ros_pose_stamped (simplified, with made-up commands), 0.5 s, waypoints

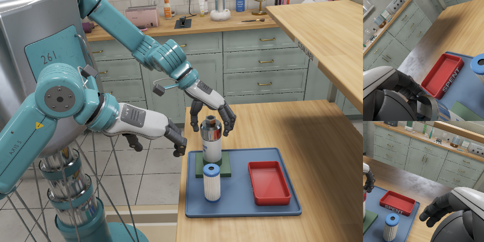R 421 -166 1035, -3 41 -91, 99 10 1, 64, tips 15 7 125, 21 86 126, 4 87 125. L 487 55 940, 0 2 -100, -100 7 0, 67, tips 15 -6 125, 21 -88 125, 4 -88 126. Base. Camera 621 -611 1378, -26 82 -51, 96 26 -9
right_pose: {position: {x: 0.4210, y: -0.1664, z: 1.0348}, orientation: {x: -0.655, y: -0.726, z: -0.142, w: 0.152}}
right_gripper: {position: 0.0642}
right_thumb: {thumb_x: 0.0151, thumb_y: 0.0073, thumb_z: 0.1246}
right_index: {index_x: 0.0211, index_y: 0.0863, index_z: 0.1257}
right_middle: {middle_x: 0.0042, middle_y: 0.0868, middle_z: 0.1254}
left_pose: {position: {x: 0.4867, y: 0.0546, z: 0.9402}, orientation: {x: -0.682, y: 0.731, z: 0.006, w: 0.005}}
left_gripper: {position: 0.0675}
left_thumb: {thumb_x: 0.0151, thumb_y: -0.0055, thumb_z: 0.1245}
left_index: {index_x: 0.0209, index_y: -0.0880, index_z: 0.1253}
left_middle: {middle_x: 0.0037, middle_y: -0.0880, middle_z: 0.1256}
base: {forward: 0.0000, left: 0.0000, turn_left: 0.000}

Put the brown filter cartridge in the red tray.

right_pose: {position: {x: 0.4212, y: -0.1663, z: 1.0346}, orientation: {x: -0.655, y: -0.726, z: -0.142, w: 0.152}}
right_gripper: {position: 0.0648}
right_thumb: {thumb_x: 0.0152, thumb_y: 0.0069, thumb_z: 0.1246}
right_index: {index_x: 0.0211, index_y: 0.0860, index_z: 0.1255}
right_middle: {middle_x: 0.0042, middle_y: 0.0864, middle_z: 0.1254}
left_pose: {position: {x: 0.4843, y: 0.0555, z: 0.9409}, orientation: {x: -0.186, y: 0.982, z: 0.004, w: 0.000}}
left_gripper: {position: 0.0676}
left_thumb: {thumb_x: 0.0150, thumb_y: -0.0056, thumb_z: 0.1245}
left_index: {index_x: 0.0210, index_y: -0.0875, index_z: 0.1253}
left_middle: {middle_x: 0.0037, middle_y: -0.0885, middle_z: 0.1256}
base: {forward: -0.0002, left: 0.0001, turn_left: 0.000}
